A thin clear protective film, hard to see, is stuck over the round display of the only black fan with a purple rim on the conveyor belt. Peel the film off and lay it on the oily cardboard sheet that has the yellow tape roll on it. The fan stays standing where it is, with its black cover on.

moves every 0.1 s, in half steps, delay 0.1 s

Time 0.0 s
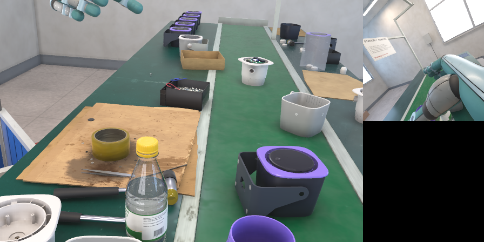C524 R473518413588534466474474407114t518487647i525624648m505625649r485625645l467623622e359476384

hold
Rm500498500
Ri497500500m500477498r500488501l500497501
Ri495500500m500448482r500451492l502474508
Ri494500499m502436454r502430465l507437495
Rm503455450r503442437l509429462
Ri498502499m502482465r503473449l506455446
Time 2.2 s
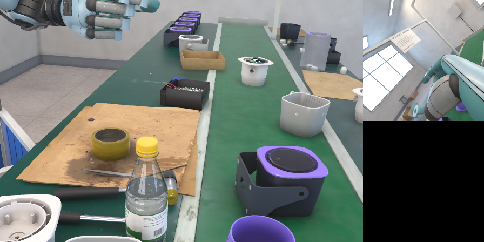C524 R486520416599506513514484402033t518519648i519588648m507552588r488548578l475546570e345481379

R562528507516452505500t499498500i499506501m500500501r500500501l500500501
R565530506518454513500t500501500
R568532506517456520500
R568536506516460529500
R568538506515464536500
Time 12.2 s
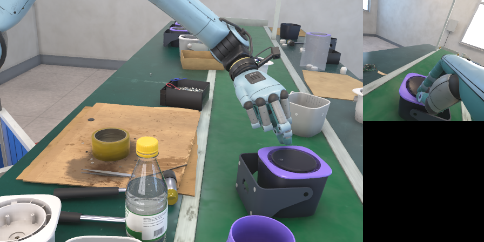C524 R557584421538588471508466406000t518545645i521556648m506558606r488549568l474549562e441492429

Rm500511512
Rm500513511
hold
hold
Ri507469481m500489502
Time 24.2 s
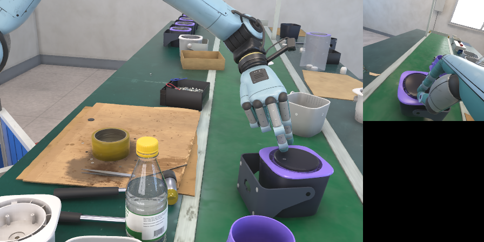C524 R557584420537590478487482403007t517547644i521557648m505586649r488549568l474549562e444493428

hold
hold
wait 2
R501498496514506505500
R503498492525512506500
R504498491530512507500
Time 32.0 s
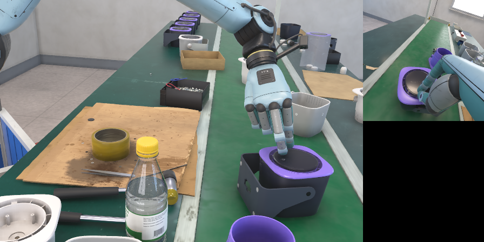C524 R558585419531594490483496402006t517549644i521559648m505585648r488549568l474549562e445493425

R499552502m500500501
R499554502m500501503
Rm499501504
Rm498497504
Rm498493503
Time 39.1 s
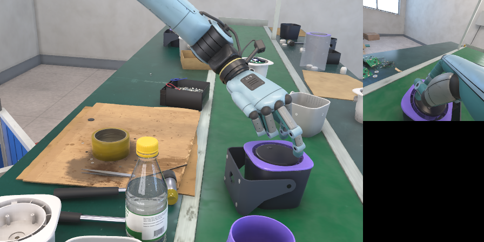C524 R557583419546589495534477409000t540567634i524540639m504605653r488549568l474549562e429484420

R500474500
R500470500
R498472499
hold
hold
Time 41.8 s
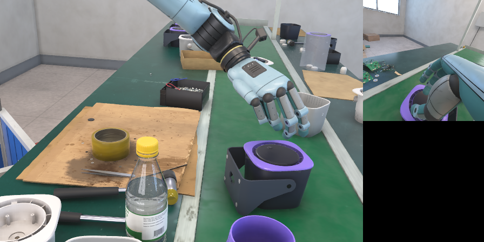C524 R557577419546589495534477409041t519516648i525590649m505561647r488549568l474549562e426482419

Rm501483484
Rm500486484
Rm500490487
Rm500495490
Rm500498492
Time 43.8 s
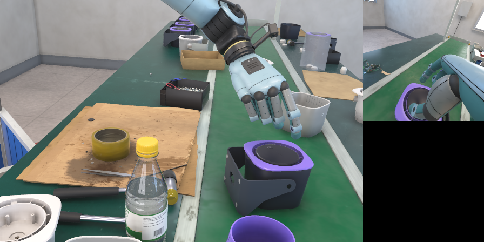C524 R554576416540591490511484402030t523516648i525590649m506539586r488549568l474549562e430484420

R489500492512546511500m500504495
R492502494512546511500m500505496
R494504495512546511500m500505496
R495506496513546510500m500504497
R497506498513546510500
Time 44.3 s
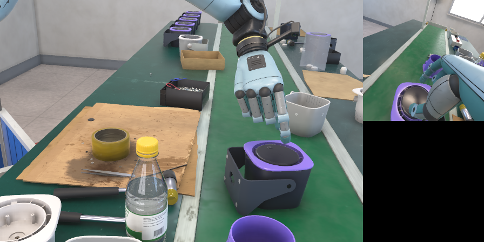C524 R551577415530594486480492402034t523516648i525590649m506546578r488549568l474549562e438489422

R500508497513546510500
R501510498512546511500
R503512500512546511500
R503520500512544511500
R503528500511540508500
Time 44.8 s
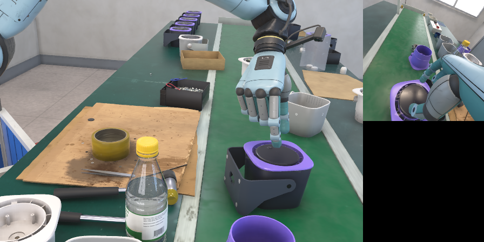C524 R550579414519597487451498413035t523516648i525590649m506548576r488549568l474549562e449496423

R501532498508528506500
R500530500
R500524500
R500518500
R500514500
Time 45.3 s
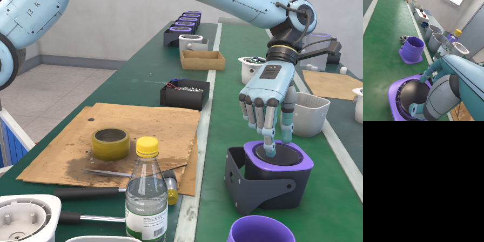C524 R550584414513598489436500423035t523516648i525590649m506548576r488549568l474549562e456502422

R500510500
hold
hold
R498506499500492500500t500499501i499500500
R498506499500484500500
R500506497500470500500
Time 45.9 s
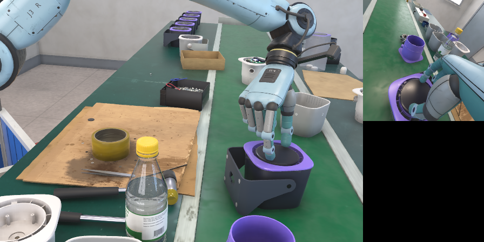C524 R550585414513598489436500423035t523516648i525590649m506548576r488549568l474549562e457502422

R500506497499460502500t499498500i500501499
R498506496499452502500
R497506498499452502500t498500499i501500500
R497506498499456502500t496501499
R498506499499464502500t493503499
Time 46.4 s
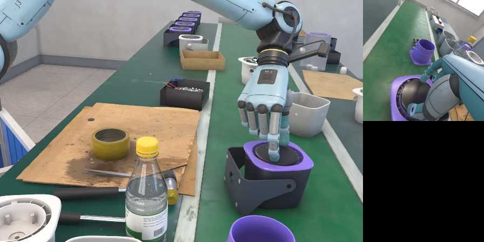C524 R550586414516598493457500410037t526515648i525591648m506548576r488549568l474549562e450497422

Rt492504499i500500501
Rt492504499
R499506502498494499500t496503500i500499501
Rt501501501
R497506500500498500500t506499502i500498500
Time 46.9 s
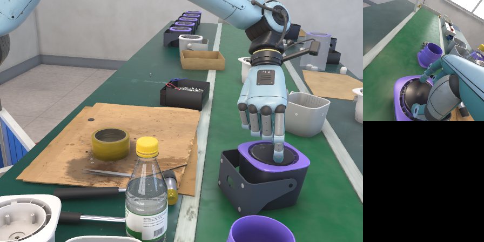C524 R550585414517598495472500404033t518518647i525591650m506548576r488549568l474549562e446494421

Rt509497503i500497499
Rt506496501i500500499
R500502500t506495499
R502498501t503495497
R502494501t501498497
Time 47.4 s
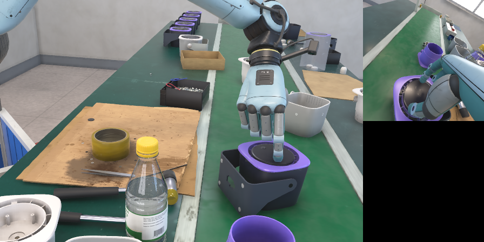C524 R550585414517598496472501404035t525516649i525590649m506548576r488549568l474549562e446493421

Rt498500499
R500494500t497502501
Rt497502502
R500500500t498502501i500497500
Rt499507500i500494500
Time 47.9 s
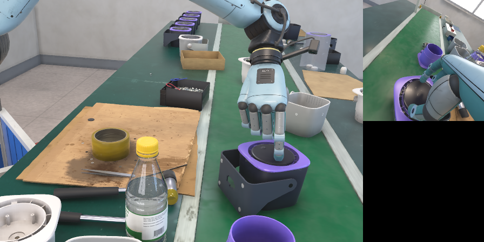C524 R550585414517598495472500404037t524515648i525590649m506548576r488549568l474549562e446493421

hold
Rt500505500
hold
hold
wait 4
R496498499500508500500
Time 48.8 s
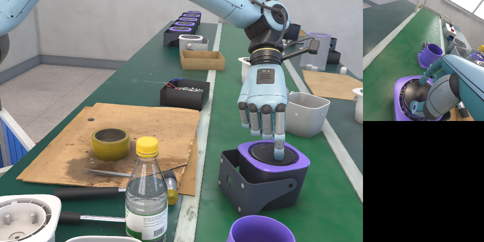C524 R550585414517598495472500404027t523522648i525584649m506548576r488549568l474549562e446493421

R491496498500516500500
R488494499500524500500
R488494499500528500500
R491496498500534500500
R494500501500538500500
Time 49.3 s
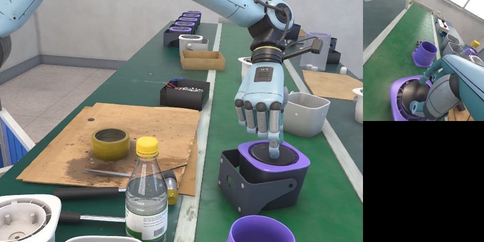C524 R549584413516598493460500408027t523522648i525584649m506548576r488549568l474549562e447494421

R497506500502532501500
R499508502
R500510500
R500508500500502500500
hold
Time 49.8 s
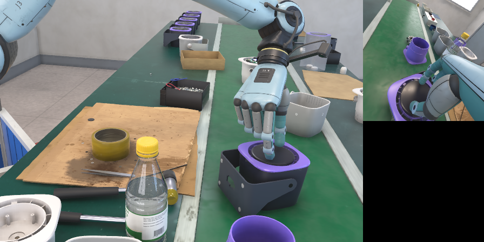C524 R548585413515599491446500416027t523522648i525584649m506548576r488549568l474549562e452498421

hold
Rt500501500
Rt499502501
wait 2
R500504500501500498500
R498504499503500500500t499501499
R498504499503500500500
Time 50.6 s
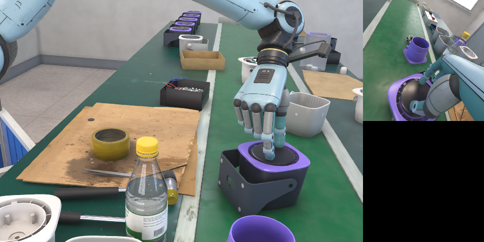C524 R548585414515598491446501416026t523523649i525584649m506548576r488549568l474549562e451498421

Rt499500498
Rt500499499
Rt500499500i499501501
R500504500
Ri499502501
Rt501500501
R500508500500500500500i500503501
R500510500499498502500i500503500
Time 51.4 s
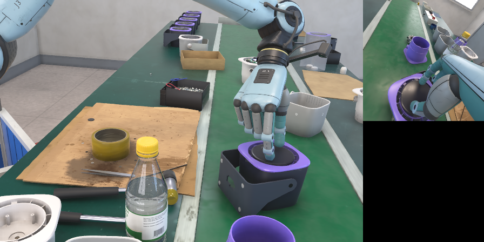C524 R548585413515598492446502416026t522522648i525584650m506548576r488549568l474549562e451497421

R500510500499492502500i500504500
R500510500499484502500i501504500
R500508497500474500500i501504500
R500508497500464500500t498498500
R498508496500458500500t496498499i501501500
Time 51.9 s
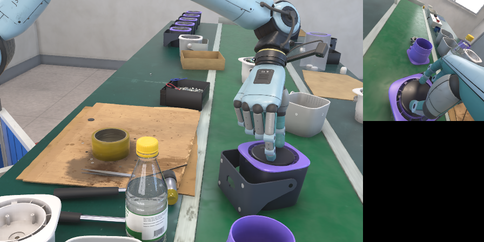C524 R548585413516598493454501411027t524523648i525586649m506548576r488549568l474549562e450497421

R500508497499456502500t495498499i501498500
R500508497499460502500t494498499i500495500
R500508500500468500500t495500500i499493501
R499508502500478500500
R499508502t503502501i499501500
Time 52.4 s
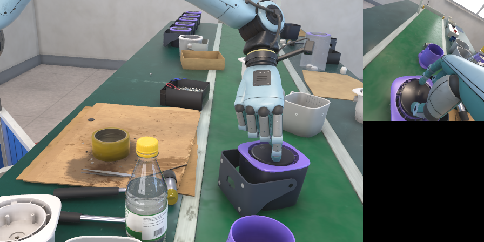C524 R549585413517598497478501403027t519521647i525582650m506548576r488549568l474549562e443492420

Rt508503502i499504499
Rt512504501i500506498
Rt512504501
Rt509502500i501500500
Rt501500499i500497501
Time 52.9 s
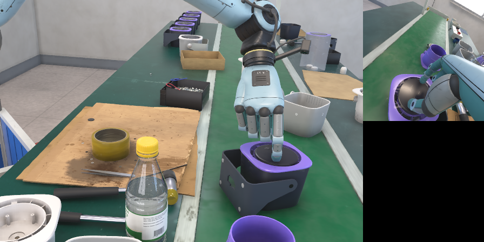C524 R548585413517598498482501402025t531524649i525588648m506548576r488549568l474549562e442491420

Rt491497498i500497501
Rt483495496i500495501
Rt490497499i500494501
R499506502t498499501i500493501
R500502500t504501502i500493500
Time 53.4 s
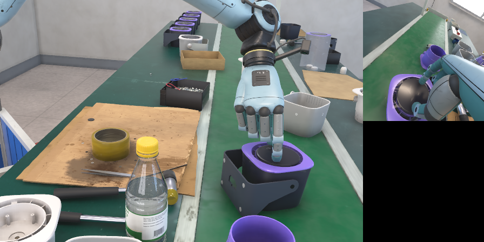C524 R548585413517598497481500402028t518521647i525584650m506548576r488549568l474549562e442491420

R500500500i500494498
Ri500500498
Rt502501500i500507498
R500498500500500500500t496502500i494509500m501504512r500499508l501498507
R500492500t495498500i493510501
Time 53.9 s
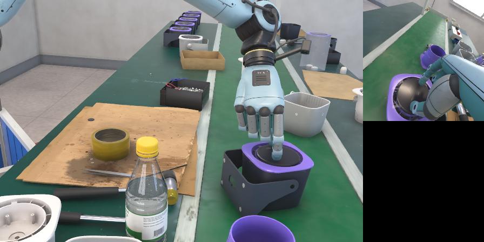C524 R548585413517598497481501402026t522522648i525583648m506548576r488549568l474548562e442491420

R502482501498502499500t496494500i495510501r500499506l500499505
R514466505491508498500t499494500i498507500m500501503r500500502l500500502
R527452510482518497500r500500503l500500502
R548454516474526495500
R561464518466532495500l501500502
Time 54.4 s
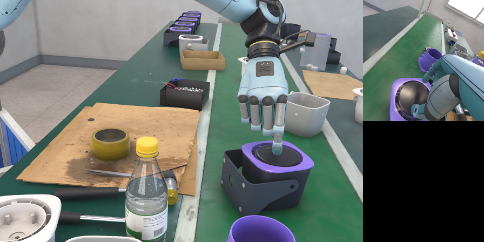C524 R551580413518598491476495403038t518517648i518595649m507552588r488548577l474546570e443492421

R572484521463534492500r500500501
R575502524463536492500
R568520523462536491500
R556534522463534492500
R536538519468528493500
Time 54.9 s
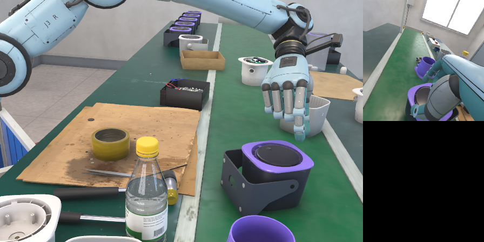C524 R564578416516592464454475415039t518516648i518595649m507552588r488548578l475546571e462509430

R519532514476520495500
R510520507485512496500
R503510502
hold
hold
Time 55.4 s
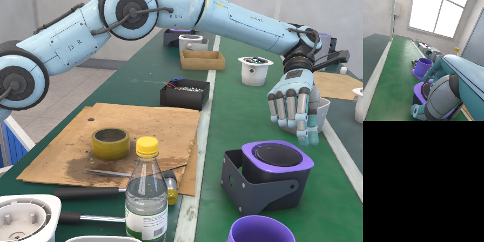C524 R568582418514586451444466425039t518516648i518595649m507552588r488548578l475546571e472524436

hold
R489518494
R480532490
R472534487
R473524490
R479508492
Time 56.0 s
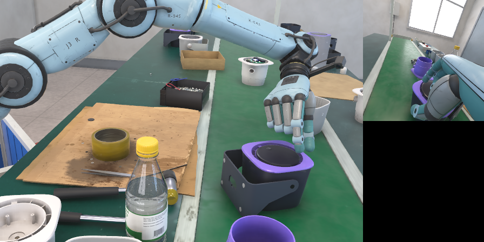C524 R566586417514586450444466425039t518516648i518595649m507552588r488548578l475546571e471523436

R486492495
R491482496
R492478497
R492478494t500501500
R492480494
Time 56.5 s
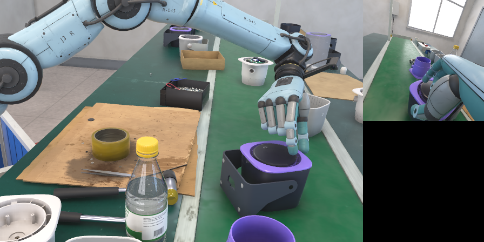C524 R562585416514586450444466425039t518516648i518595649m507552588r488548578l475546571e469519435

R490482493
R491486496
R489490502
R490494507
R488496516
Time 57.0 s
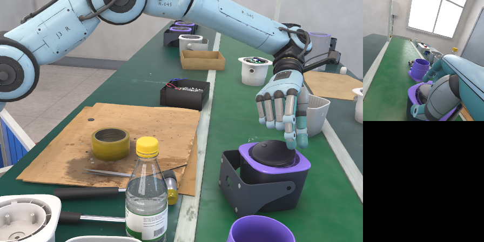C524 R561582415514586451444466425039t518517648i518595649m507552588r488548578l475546571e467517434

R486498519
R483500522
R482500521
R480502520
R481500518
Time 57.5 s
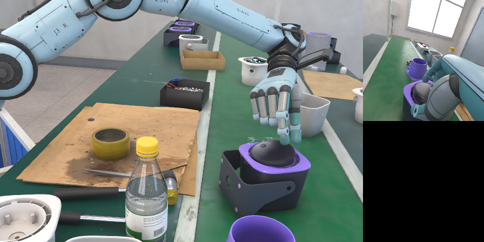C524 R558582418514586450444466425039t518517648i518595649m507552588r488548578l475546571e465515435

R486500512
hold
hold
hold
hold
R497492500508496499500
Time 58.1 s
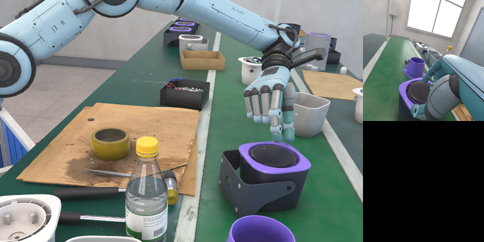C524 R555582420514586450444466425039t518517648i518595649m507552588r488548578l475546571e464514436

R494486498515492496500
R486478495525486494500
R480478493532482494500
R473480490538478493500
R470484487540476493500
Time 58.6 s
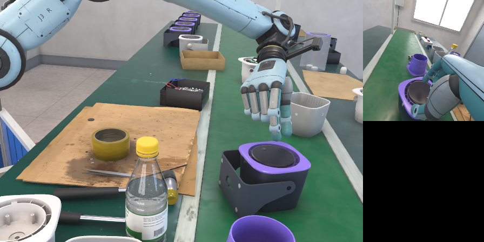C524 R554579420520591464449478417039t518517648i518595649m507552588r488548578l475546571e458507433

R465490484540476493500
R463494482540476493500
R464502481540476493500
R467506480542476491500
R472510481543476492500
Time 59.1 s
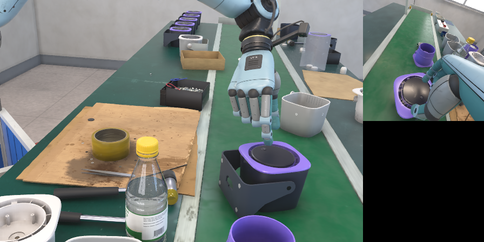C524 R548579419528596494463505407039t518517648i518595649m507552588r488548578l475546571e441491423

R476514485540478493500
R486516489529484494500
R492516494
R497514498
R497512500
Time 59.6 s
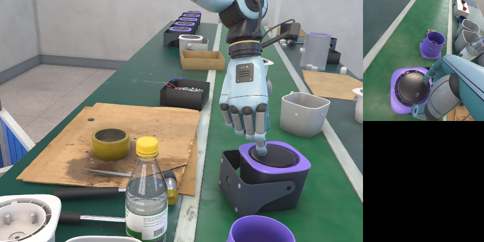C524 R544582417532593517475526407039t518517648i518595649m507552588r488548578l475546571e430484415

hold
R500504500
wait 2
R501502498500496500500
R501502496500490500500i500500501
R500502493500482500500
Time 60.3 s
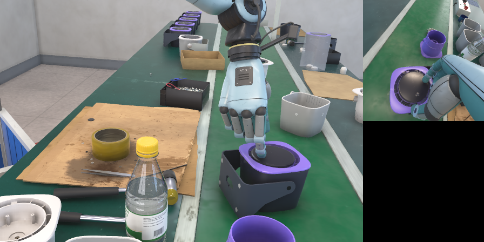C524 R544583417531593518476526406038t518517648i518594649m507552588r488548578l475546571e430484415

R503502490500476500500
R504502488500472500500
R504502488500470500500i499502500
R504502488500470500500i499503500
R506502489500468500500
